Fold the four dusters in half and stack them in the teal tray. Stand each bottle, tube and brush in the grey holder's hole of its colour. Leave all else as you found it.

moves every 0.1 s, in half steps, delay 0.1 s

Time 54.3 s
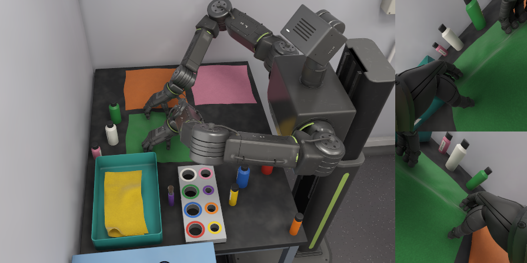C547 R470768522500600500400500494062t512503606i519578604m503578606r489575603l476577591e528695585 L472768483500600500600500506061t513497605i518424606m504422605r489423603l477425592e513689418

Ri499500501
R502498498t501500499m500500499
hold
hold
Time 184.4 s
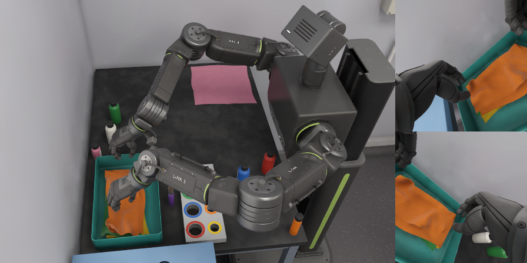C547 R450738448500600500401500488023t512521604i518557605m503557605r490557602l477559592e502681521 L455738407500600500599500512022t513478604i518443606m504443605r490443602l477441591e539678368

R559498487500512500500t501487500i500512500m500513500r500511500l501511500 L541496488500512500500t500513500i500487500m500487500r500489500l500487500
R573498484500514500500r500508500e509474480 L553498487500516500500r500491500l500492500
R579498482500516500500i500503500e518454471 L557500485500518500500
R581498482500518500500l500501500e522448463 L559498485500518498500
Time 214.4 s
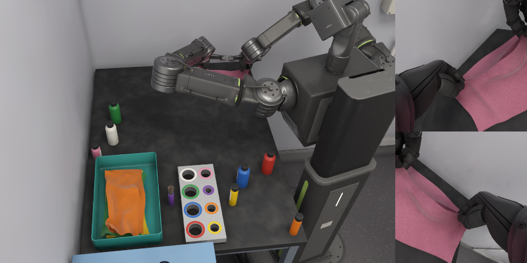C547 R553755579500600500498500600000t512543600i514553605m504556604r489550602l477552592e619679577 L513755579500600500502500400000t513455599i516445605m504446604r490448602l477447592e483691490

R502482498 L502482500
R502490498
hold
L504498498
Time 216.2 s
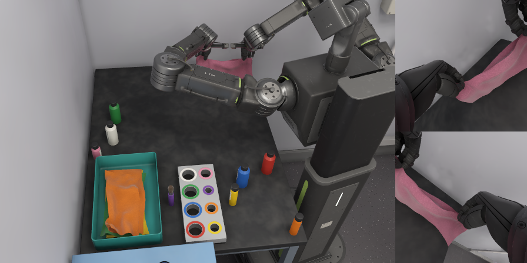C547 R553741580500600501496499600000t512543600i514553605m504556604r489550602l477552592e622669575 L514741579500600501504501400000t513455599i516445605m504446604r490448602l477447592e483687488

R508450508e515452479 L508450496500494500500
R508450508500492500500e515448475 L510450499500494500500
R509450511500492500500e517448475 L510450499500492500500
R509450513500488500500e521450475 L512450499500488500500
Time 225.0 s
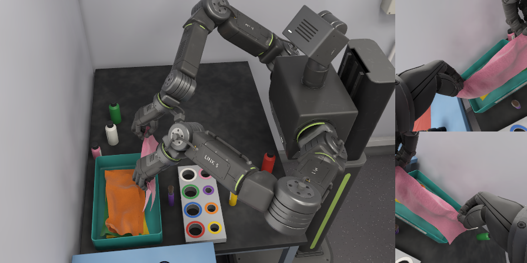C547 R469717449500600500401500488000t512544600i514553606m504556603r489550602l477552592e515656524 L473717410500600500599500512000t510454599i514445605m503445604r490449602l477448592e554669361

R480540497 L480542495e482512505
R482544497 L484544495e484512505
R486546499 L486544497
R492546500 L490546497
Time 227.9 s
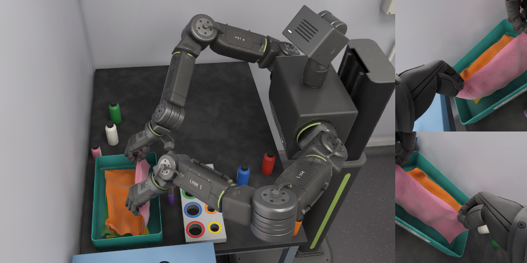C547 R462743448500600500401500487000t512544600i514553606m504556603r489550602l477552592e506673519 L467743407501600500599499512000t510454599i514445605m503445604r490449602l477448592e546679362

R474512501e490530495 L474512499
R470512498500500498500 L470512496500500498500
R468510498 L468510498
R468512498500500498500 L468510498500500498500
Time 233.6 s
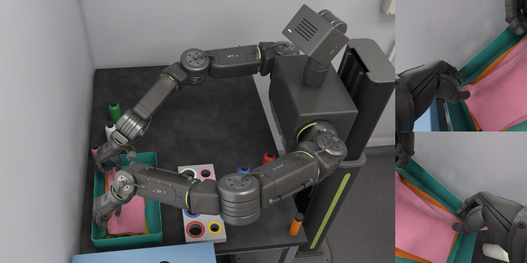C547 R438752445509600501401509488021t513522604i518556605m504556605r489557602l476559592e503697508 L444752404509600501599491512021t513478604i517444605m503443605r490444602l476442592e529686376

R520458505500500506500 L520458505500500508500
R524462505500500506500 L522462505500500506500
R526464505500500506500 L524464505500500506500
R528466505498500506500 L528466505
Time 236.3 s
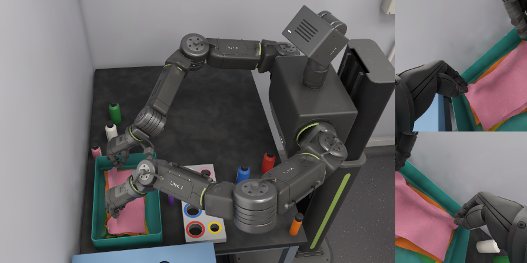C547 R444746445491600499401491487000t513533605i518543606m504543606r489543602l477545592e502690518 L449746406492600499599508512000t513466605i518456606m503456605r490457603l477456592e537682369

R486536499497500512500t501514494i499492497m500496498 L486534501499500512500t502480491i499512495m501505497
R490528499497500512500t500504499i499497499m500499500 L490530501499500512500t501490496i500507497m500502499
R494520502 L494520502497500510500t501498500i500504499m500500501e492512506
R498512502500500506500t501503499i500498499m500499500 L498512502
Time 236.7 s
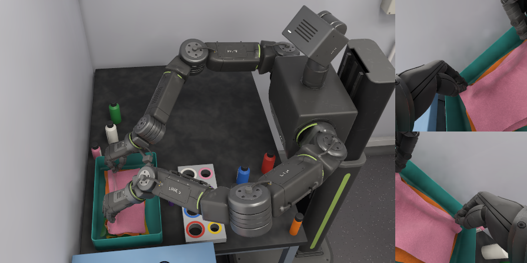C547 R441753445485599498402484488000t512535604i518541605m503541605r489542602l477544592e502694516 L446753406485599498598515512000t512462603i518457606m504458604r490457603l477456592e535687369

Lt501498499i499504499m500501500
Ri500498499
hold
hold
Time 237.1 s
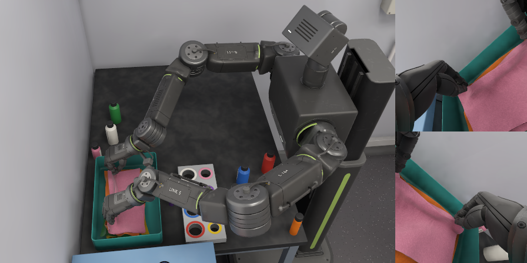C547 R440754445482598498402482488000t512534604i518540605m503541605r489542602l477544592e502695516 L445754406482598497598518512000t512464604i518457606m503458605r490457603l477456592e535687370

R502500502 L502500502
R500502502
R500506502 L500504502500500502500
R500508502498500502500i501500500 L500508502
R498512502 L498514502502500504500
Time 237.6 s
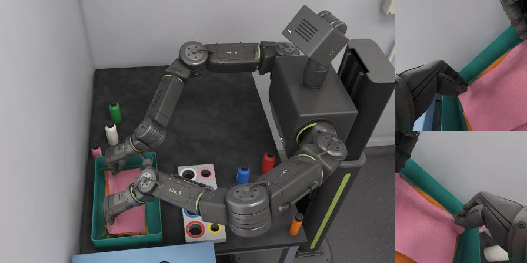C547 R440755445482598498402482488000t512534604i518540605m503541605r489542602l477544592e502695516 L445755406482598497598518512000t512464604i518457606m503458605r490457603l477456592e534688370

R498514504498500504500t501504499 L498516502i500503499
R496516502500500504500t500503499 L496516502500500504500
R494516502500500506500 L494514502500500506500
R492514502500500506500i500501500 L492514502500500506500t501491497i499507498m500502499r500504500l500504500
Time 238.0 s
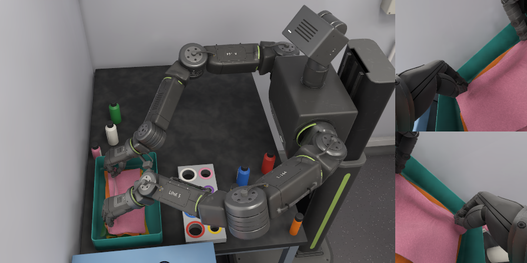C547 R439758445480598497403480488000t512534604i519540605m503541605r489542602l477544592e502697516 L444758406480598498597520512000t512464604i519457606m503458605r490457603l477456592e534690370

R492514502500500506500t501504498i499498499r500497500l500498500 L492514500500500508500t503477489i498514494m501506497
R492514500500500508500t502517493i498491496m501496498r500496500l500496500 L490514501500500508500t505467479i497521489m501509495
R490512499498500508500t505529484i498484492m501492496 L490512501498500508500t507467479i498522488
R490510499497500510500t506535478i497482489m501491494 L488510501498500508500t508469480
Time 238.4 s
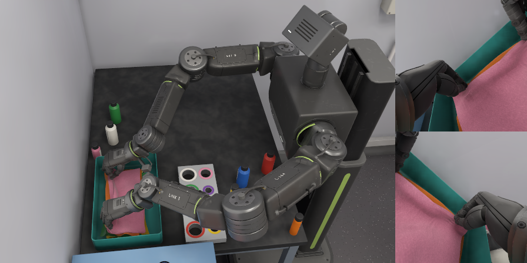C547 R437761445476597497404476488000t511535603i518539604m504540605r489539602l476541592e502699515 L442761406476597498596524512000t510459602i517460605m503457605r490461603l477460592e533693370

R488510501497500510500t507533479i497482489m500490494 L490510499497500510500m501510494
R490510501499500510500t507530481i498483490 L490508499499500510500t507472481i498518490
R490508501500500508500m502489494 L492508500500500508500
L494504500500498506500
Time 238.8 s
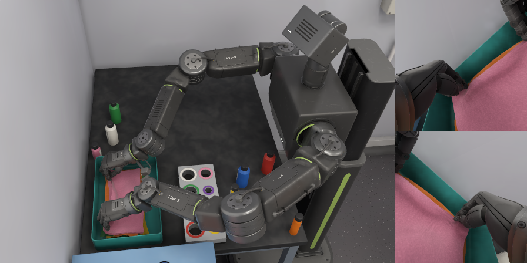C547 R435763444471596496405471488000t510542601i517536603m502542605r489538602l477540592e502701513 L440763406471596497595529512000t510458602i517462604m503457605r490461603l477460592e532696371

R496502502498500504500 L496502500t507472481
R500500502
Rt507527482 L500498502500500502500
hold
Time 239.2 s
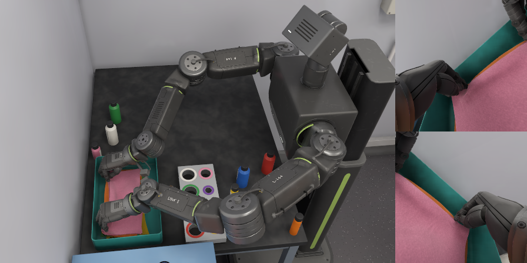C547 R434763444469595495406469488000t511542601i517536603m503542606r489538602l477540592e502702513 L439763405469595496594531512000t510458602i518462604m503457605r490461603l477460592e532698371

L502498502
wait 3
R502494502 L502494502
R502488502 L502488502
R502478502502500498500 L502478502498502498500
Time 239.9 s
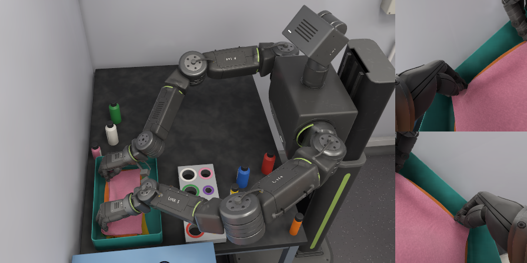C547 R434763444469595495406469488000t511542601i517536603m503542606r489538602l477540592e502702513 L439763405468595497594532512000t510458602i518462604m503457605r490461603l477460592e532698371

R502470502502500496500 L502470500498502496500
R502460502502502494500 L502460500500502492500e498466506
R502454502502502492500 L502454502501500490500e495460510
R506448502503500488500 L506450504501500488500e497450512
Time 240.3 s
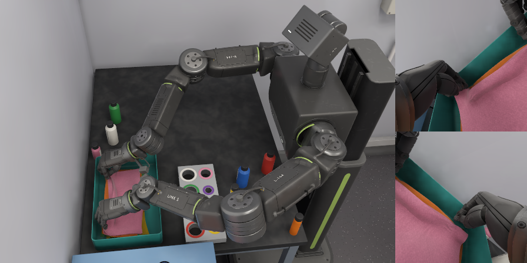C547 R434759444471596497405471488000t511542601i517536603m503542606r489538602l477540592e502699513 L439759405471596496595530511000t510458602i518462604m503457605r490461603l477460592e533695371

R512448503501500484500t506524485i498488493m501490494r500504500l500503500 L512448503501500484500e499454510
R520450503501500482500t504517490i500492496m500493496l500504500 L518448503501500480500t505485493i499508496m501506497r500496500l500496500e504454508
R526452505501500480500t502509496i501497499m501495498 L524450503501500478500t503491496i500505498m501504498
R528454505503500480500t502500499i503501500m502498499 L528454505501500480500t501499500i501500500m500502500l500497500
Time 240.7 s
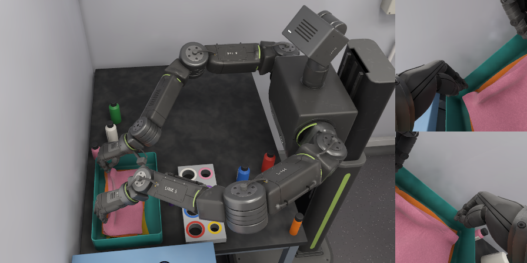C547 R435750444479598498403479489000t510542601i516537603m501542605r489541602l477542592e502694514 L440751405479598497597521512000t511458602i518462604m503457605r490461602l477459592e533686372

R530458508503500480500t502496500i504503501m501498499 L530458506503500480500t500504501i500498501m500501501
R534462508503500482500m500498500 L534462506503500482500m500501500
R536466508503500482500m500499500 L536464506503500482500
R536470508501500484500t500499500 L536468506501500486500m500501499
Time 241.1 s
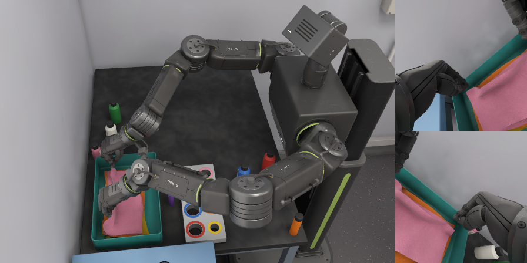C547 R441743445490600499401490488000t510539601i519537604m502542605r489542602l477544592e503689516 L446743406491600499599509512000t511461603i519459605m503457606r490458603l477456592e535680371

R532476506501500488500 L532474506501500488500t501500500
R526482505500500492500 L526484505501500490500
R518488505500500494500t500499500i502504501 L518490503
hold
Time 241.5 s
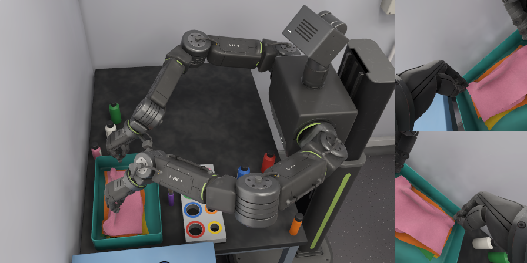C547 R446739446498600500401498488000t510538601i519537604m502542606r489542602l477544592e503686518 L451739407499600500599501512000t511461603i519459605m502457606r490457603l477456592e538678370

Rt499499500
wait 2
Lt500500499
hold
Lt500499500m501502500
Lt500498500i500501500
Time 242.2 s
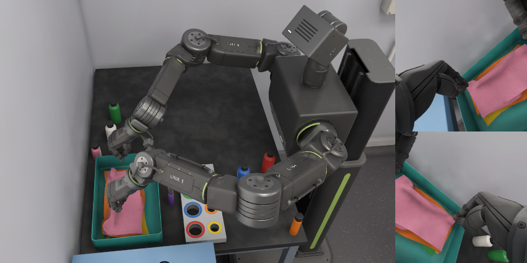C547 R447738446500600500401500488000t510538601i519537604m502542606r489542602l477544592e503685518 L452738407500600500599500512000t510462603i519459605m503457606r490457603l477456592e538677369

R502500502500498500500 L502500504500502500500m500502499
R500504500500494502500 L500502506500506502500t500500499i501500500m500501499
R496510498500488504500 L495508512500512504500
R492516498500480506500i502504502 L493514516500518506500e492506506
R488522495500474506500 L489522521500524506500t500499499i499501499m500502499e490512505
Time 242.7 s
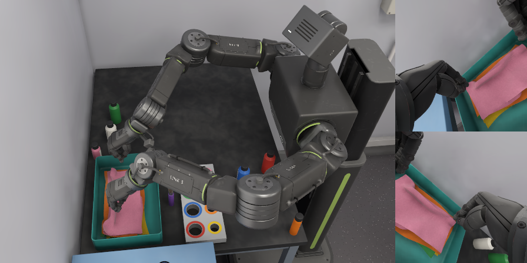C547 R447739446499600500401499484000t510538601i520537604m502542606r489542602l477544592e503686519 L452739408499600500600501507000t511462602i520459605m503457606r490457603l477456592e538678369

R486526495498472508500 L487526523500526508500t500498500i499501500
R486530495496474508500m501499499 L487530525501526510500
R488530495495476510500t498499500 L487530525501522510500
R488530495495480510500i499500500 L487530525501520510500
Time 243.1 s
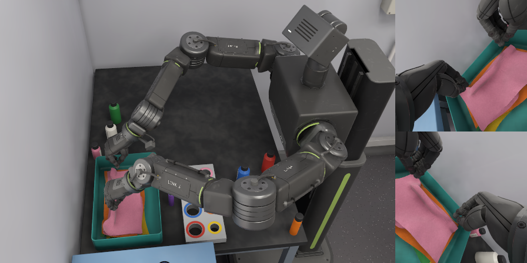C547 R444744444494600498405494468000t511538601i521541605m503542605r489542602l477544592e502689520 L449744411494600500599506492000t511461602i520459605m502457606r490457603l477456592e536680370

R490532495495482510500m500499500 L487528527501518510500t500499500
R490532495495484510500i498499500 L487530527501516510500
R490532495495486510500 L487530525501514510500
R492530498495488510500 L489528523501512510500t500500499m501501500
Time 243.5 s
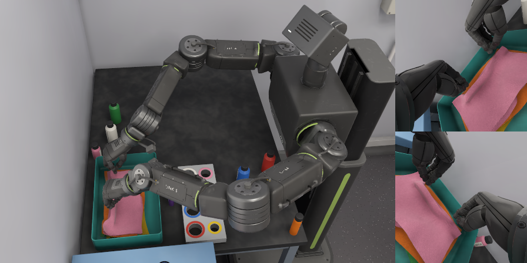C547 R442750443489599495410488458000t511537601i520542605m503542606r489542602l477544592e501694522 L446750416489599502598512481000t511461603i520459605m502457606r490457603l477456592e534685371

R494528498496490508500i499499499 L491526522501508510500
R496520500 L495518518502506508500
R498512500498498504500i500499500 L497514514t500498500m500502499
R500506500
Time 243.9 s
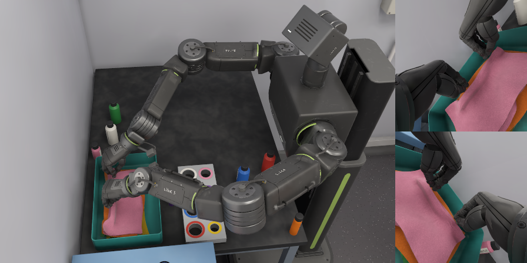C547 R440755442485599493413483453000t510537601i519539605m503542606r489542602l477544592e501697522 L444754419484599504596517476000t511462602i520459605m503457606r490457603l477456592e532689372

hold
Lt500499499m500501499
Lt500500499
hold
Ri499499499 Lt500498499
Lt500498500
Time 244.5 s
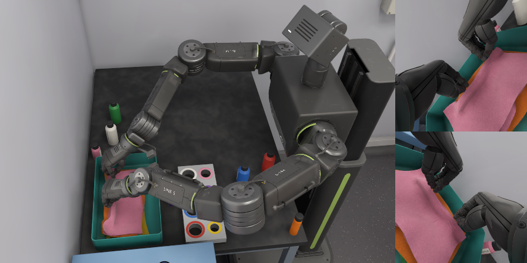C547 R440755442485598492413483454000t510537601i519540605m503542606r489542602l477544592e501698522 L443755420483598504596517476000t511462602i520459605m503457606r490457603l477456592e532690372

hold
hold
R502498500
Ri499498500
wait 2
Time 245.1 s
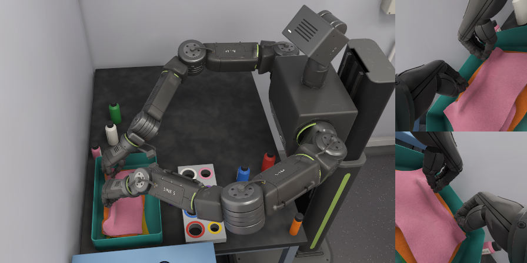C547 R440755442485598492413483454000t510537601i519541605m503542606r489542602l477544592e501698522 L443755420483598504596517476000t511461603i520459605m502457606r490457603l477456592e532690372

Ri500498499
hold
R504500502 L502500502
R502502502 L500502502
